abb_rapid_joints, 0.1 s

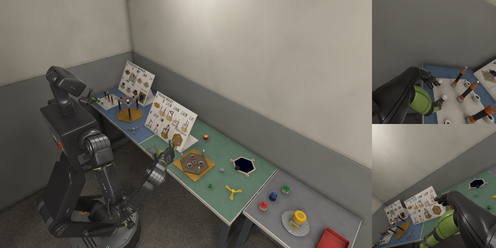R joints -14 39 73 122 -66 91 -132, 276 -380 377, 23 92 -31, 97 -25 0, 96, tips 15 -12 123, 21 106 124, 4 106 125, -13 107 122, -28 104 102. L joints 0 25 40 87 0 -46 85, 421 676 69, 76 13 -63, 17 -99 0, 35, tips 16 -22 124, 24 -71 125, 6 -72 125, -10 -40 66, -22 -40 59. Torso joints 440. Base. Camera -196 -995 1141, 57 54 -63, 71 -70 4
T_ROB_R: MoveAbsJ [-14.3,39.0,72.6,122.1,-66.4,90.8,-132.4], vmax, fine, tool0;
T_ROB_R: g_MoveTo 96.0;
T_ROB_R: Set_thumb [14.9,-12.1,123.0];
T_ROB_R: Set_index [21.1,105.7,124.2];
T_ROB_R: Set_middle [4.0,106.3,125.3];
T_ROB_R: Set_ring [-12.5,106.7,121.6];
T_ROB_R: Set_little [-28.1,104.4,102.2];
T_ROB_L: MoveAbsJ [0.4,24.6,39.9,87.4,0.3,-46.3,85.0], vmax, fine, tool0;
T_ROB_L: g_MoveTo 34.7;
T_ROB_L: Set_thumb [15.6,-22.0,124.3];
T_ROB_L: Set_index [24.2,-71.5,125.5];
T_ROB_L: Set_middle [5.8,-71.9,124.8];
T_ROB_L: Set_ring [-9.7,-40.2,65.8];
T_ROB_L: Set_little [-21.7,-39.5,59.4];
Set_torso [439.9];
Set_base [0.0,0.0,0.0];

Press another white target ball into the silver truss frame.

T_ROB_R: Set_thumb [14.9,-12.0,123.1];
T_ROB_R: Set_index [21.1,105.6,124.2];
T_ROB_R: Set_ring [-12.6,106.7,121.6];
T_ROB_L: MoveAbsJ [0.5,24.5,39.9,87.4,0.0,-46.4,85.1], vmax, fine, tool0;
T_ROB_L: g_MoveTo 34.6;
T_ROB_L: Set_thumb [15.6,-21.6,124.4];
T_ROB_L: Set_index [24.0,-70.8,125.3];
T_ROB_L: Set_middle [5.8,-71.8,124.8];
T_ROB_L: Set_ring [-9.7,-40.2,66.0];
T_ROB_L: Set_little [-21.3,-39.5,58.7];
Set_base [0.1,-0.2,0.0];
